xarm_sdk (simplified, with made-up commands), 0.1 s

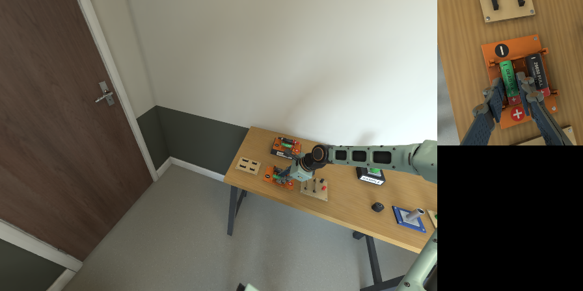R 580 192 36, 18 37 -91, 96 14 24, 24. Base. Camera -9 179 699, 63 39 -67, 53 -85 0
arm.set_servo_cartesian([579.7, 192.2, 36.1, 165.0, -19.3, 103.4])
arm.set_gripper_position(146)
base.move(0.0, 0.0, 0.0)

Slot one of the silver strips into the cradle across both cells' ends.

arm.set_servo_cartesian([578.7, 192.0, 41.2, 165.0, -19.3, 103.4])
arm.set_gripper_position(200)
